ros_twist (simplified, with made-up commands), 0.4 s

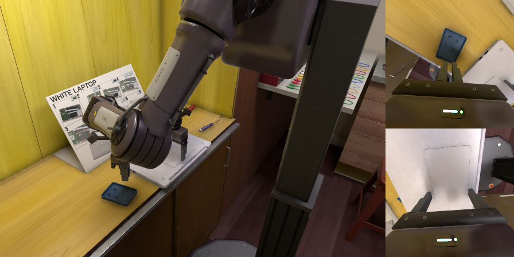R 362 -40 800, 0 -1 -100, -100 2 0, 92. L 375 202 852, 0 0 -100, 48 -88 0, 10. Base. Camera -160 725 1501, 42 -73 -54, -85 -52 5

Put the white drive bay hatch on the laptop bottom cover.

right_twist: {linear: {x: -0.003, y: -0.048, z: 0.000}, angular: {x: 0.00, y: -0.01, z: 0.00}}
right_gripper: {position: 0.086}
left_twist: {linear: {x: 0.000, y: 0.000, z: 0.000}, angular: {x: 0.00, y: 0.00, z: 0.00}}
left_gripper: {position: 0.010}
cmd_vel: {linear: {x: 0.000, y: 0.000}, angular: {z: 0.000}}
